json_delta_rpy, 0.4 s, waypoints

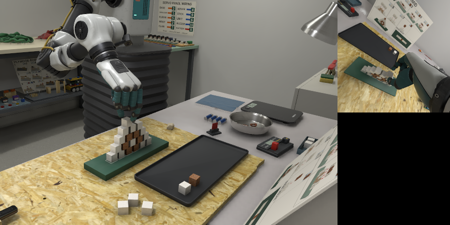R 522 -399 140, 0 0 -100, 99 14 0, 14, tips 16 26 124, 16 67 126, 7 45 66, -10 42 59, -22 41 53. Base. Camera 1059 -803 399, -65 67 -35, 70 71 6

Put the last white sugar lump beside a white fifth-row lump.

{"arm": {"position": {"x": 65.0, "y": 0.3, "z": 22.2}, "rotation": {"roll": -0.2, "pitch": 0.1, "yaw": -5.0}, "thumb": {"thumb_x": -0.3, "thumb_y": -0.4, "thumb_z": 0.0}, "index": {"index_x": -1.0, "index_y": 1.0, "index_z": -1.0}, "middle": {"middle_x": 0.0, "middle_y": -1.4, "middle_z": 8.4}, "ring": {"ring_x": -0.1, "ring_y": -0.7, "ring_z": 4.8}, "little": {"little_x": 0.2, "little_y": -0.8, "little_z": 5.1}}, "base": {"forward": 0.0, "left": -0.1, "turn_left": 0.0}}
